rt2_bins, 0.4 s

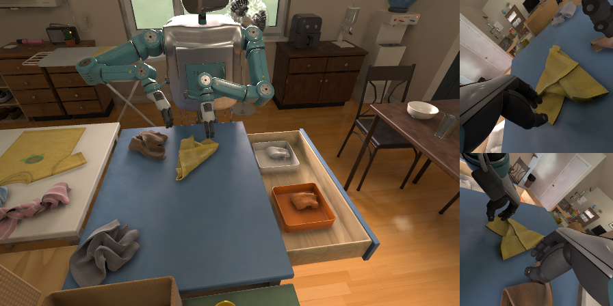R 416 -201 224, 8 4 -100, 92 38 8, 24, tips 15 27 125, 21 67 125, 4 67 125. L 441 -31 167, 2 0 -100, -99 -10 -2, 23, tips 15 -28 125, 21 -66 126, 4 -65 126. Base. Camera 1348 -100 785, -76 14 -63, 18 98 1

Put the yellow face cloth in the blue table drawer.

0 128 128 128 128 128 128 190 128 128 128 128 128 128 128 128 128 129 128 118 128 128 128 195 128 128 128 128 128 128 128 128 128 128 128 128
